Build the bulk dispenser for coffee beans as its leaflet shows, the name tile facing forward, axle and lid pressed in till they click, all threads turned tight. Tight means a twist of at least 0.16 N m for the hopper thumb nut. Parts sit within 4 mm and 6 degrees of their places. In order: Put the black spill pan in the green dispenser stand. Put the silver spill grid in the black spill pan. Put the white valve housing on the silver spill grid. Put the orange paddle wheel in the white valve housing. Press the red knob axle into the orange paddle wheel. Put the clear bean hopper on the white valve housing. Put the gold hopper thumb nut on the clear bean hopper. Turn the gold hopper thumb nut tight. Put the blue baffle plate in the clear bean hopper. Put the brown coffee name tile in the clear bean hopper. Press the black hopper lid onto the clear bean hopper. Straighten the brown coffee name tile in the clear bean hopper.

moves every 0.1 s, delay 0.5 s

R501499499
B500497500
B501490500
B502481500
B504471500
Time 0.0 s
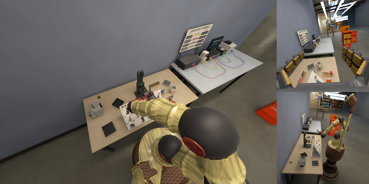C554 R550637353583507555554514417132e539556261

B505461500
R503499500 B505452500
B506444500
B507438499
B508433499
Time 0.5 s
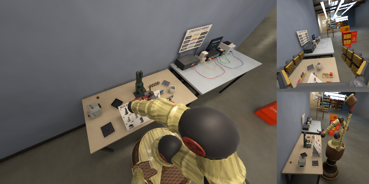C554 R551637353583506555554514417132e539556261

B508430500
B508427500
B508427500
B508428499
B508431499
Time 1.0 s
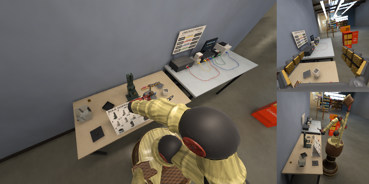C554 R551637353583507555554514417132e536556260

B507435500
B506440500
B506447500
B505455500
B504464500
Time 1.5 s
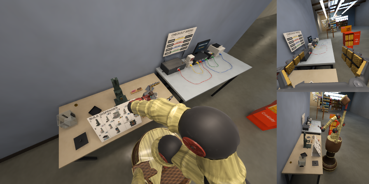C554 R550638353583507555554514417132e535556260

B503474500
B502484500
hold
hold
hold
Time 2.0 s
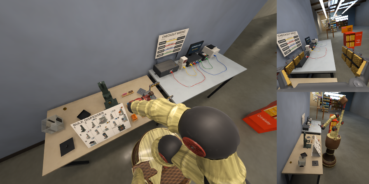C554 R550638353583507555554514417132e536556260

hold
hold
R491491500500501501500
R476484499501502503460
R457480499504505509460
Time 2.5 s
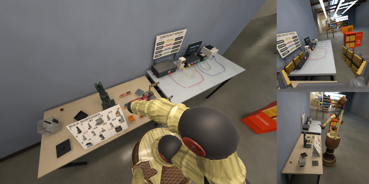C554 R550637353583507555554514417132e539556261

R445482499506508514460
R435486500508512519500
R432492500509514521500
R431497499509515522460
R431499498509515522460
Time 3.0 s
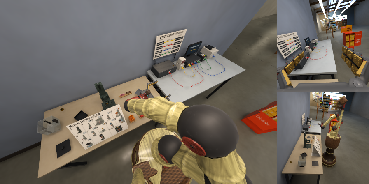C554 R546635353584508554553515416132e537556262

R431501498509516521460
R431503498509517521461
R431507498509518521500
R431508498508518520500
R432510498508519519500
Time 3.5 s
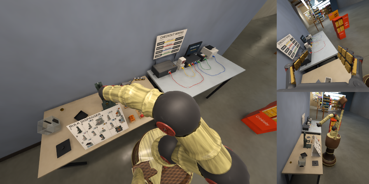C554 R511629352588531537522541412106e524555271

R432511498507520519500
R432513498507521519500
R432515498506521519500
R433518497505521518500
R433520497504522517500
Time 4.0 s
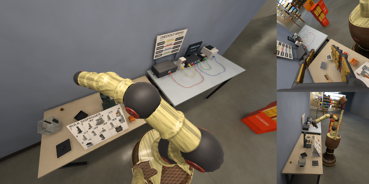C554 R475632352580557517478555419062e504560283

R434522497504523517500
R434525497503524517500
R436527497501524516500
R437530497500524515500
R439534497499524515500
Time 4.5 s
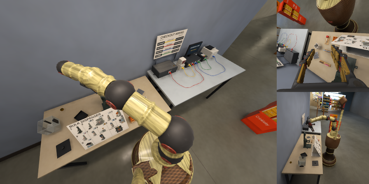C554 R440640351562578498436549441062e486570295

R441538497498525515500
R444541497497525514500
R447545496496525514500e483536517
R451550495494525513500
R456553496493525513500
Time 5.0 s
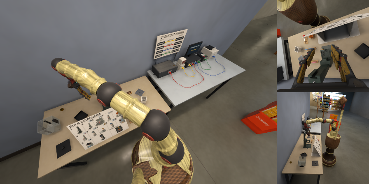C554 R406654350536591480408531476062e471585305

R464558496492524512500
R470560496491523512500
R479560496491520510500
R486556497493515507500e499540509
R492543497496509505500
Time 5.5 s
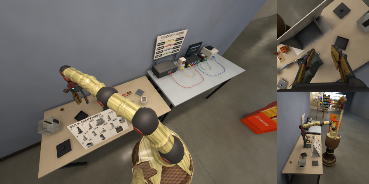C555 R379679349504593464402510516062e463602313

R497530497499505503500
R499512499
hold
hold
hold
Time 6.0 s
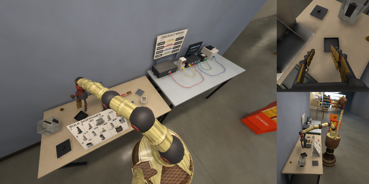C555 R366707347478586454411501545062e463617317

hold
hold
R502497498
R503496498
R503496498
hold
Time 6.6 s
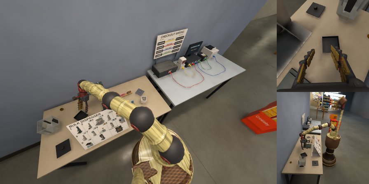C555 R365713347475586455412500548062e463621318

hold
R502499498500500500462
R500506495
R498513491
R497519489
R497519490
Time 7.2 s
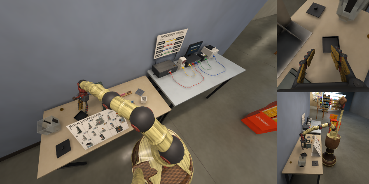C555 R365712347475586455412500548062e463620318

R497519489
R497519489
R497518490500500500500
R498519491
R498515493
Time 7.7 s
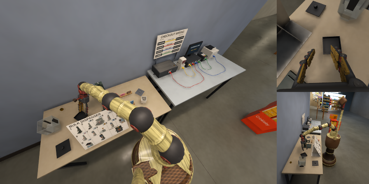C555 R364717344476586455412500547058e462623317

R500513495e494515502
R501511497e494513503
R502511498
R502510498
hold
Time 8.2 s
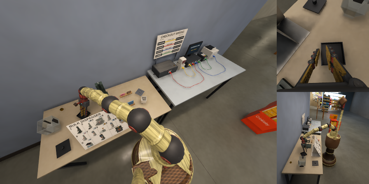C555 R362728340476586454412501547024e460629316

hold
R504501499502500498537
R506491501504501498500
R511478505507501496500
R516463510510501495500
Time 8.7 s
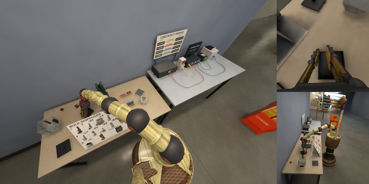C554 R360734339475586455412499547024e457633316

R521453517513501493500
R524455520513502492500
R522469518511501493500
R517487514508500495500
R510497507504500497500
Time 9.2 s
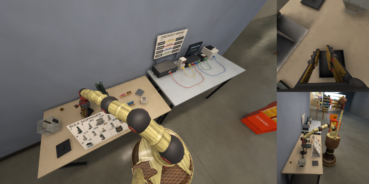C555 R363731340478588458413501548026e460627314

hold
hold
R502497499
hold
hold
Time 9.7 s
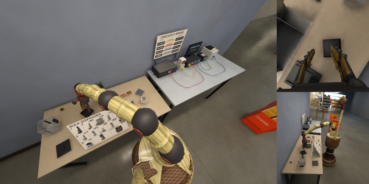C554 R372715349486596477414500550062e463608311

R501508498500500500462
R499517497500499500500
R499524495
R498523496
R499523496500499501500
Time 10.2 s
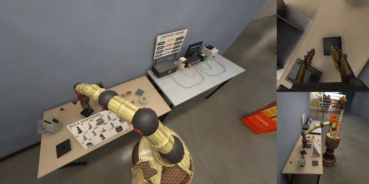C555 R373715350487597478414500551062e463607311

R500523496500498501500
R500520497
R500517497
R500513498
R501512499
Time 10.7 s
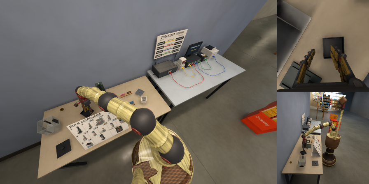C555 R372725348488597477413501550057e461613311

hold
R501501500
Re499514499
hold
hold
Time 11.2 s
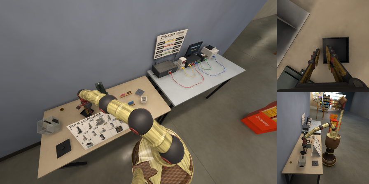C555 R371736347488597477412501548024e459621312

R503501498500500500488
R503502498500500500476
hold
R503502498500500499500
hold
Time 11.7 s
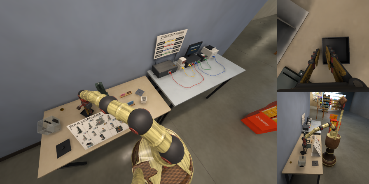C554 R371737348487597477412500548023e459623312

hold
hold
hold
hold
R502498498
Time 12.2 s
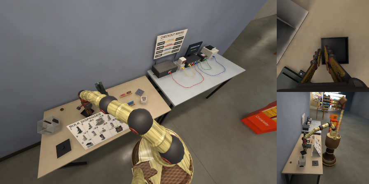C554 R370737348487597478412500548011e459623312

R502490498
R502480498
R501474500
R502477500
R502486499
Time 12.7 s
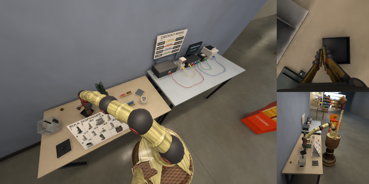C554 R371737347488597478412500548002e459623312

R501494499
hold
hold
R497491493500506500500
R492485485500513500500
